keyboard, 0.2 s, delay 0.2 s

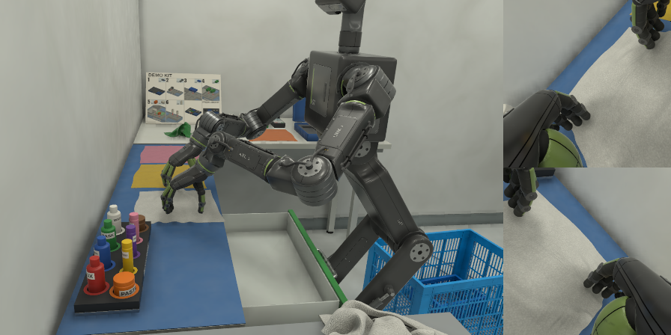R -201 489 1247, 1 100 0, -91 2 -40, 70, tips 15 4 124, 21 89 126, 4 89 125, -13 89 122, -28 91 109. L -164 488 1068, 0 100 0, 100 0 -7, 70, tips 15 -4 124, 21 -89 125, 4 -89 125, -13 -90 122, -28 -91 109. Base. Camera 1321, 2 32 95, 100 -5 0

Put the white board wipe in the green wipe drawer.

R> a8 f3 x1 L> a7 f4 s1 x1
